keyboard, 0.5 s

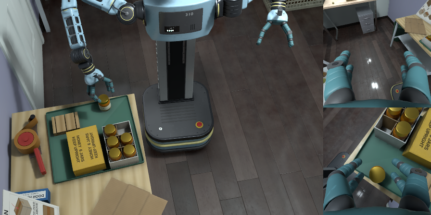R -317 1640 1153, 38 85 -38, -71 0 -70, 63, tips 19 -40 131, 19 39 131, -19 40 131, -19 -40 131. L 434 1362 1209, -10 57 -81, -99 4 16, 112, tips 19 66 131, 19 -66 131, -19 -66 131, -19 66 131. Base. Camera 2547, -2 84 55, 100 3 0

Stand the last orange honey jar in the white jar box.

R> a1 f23 w1 e1
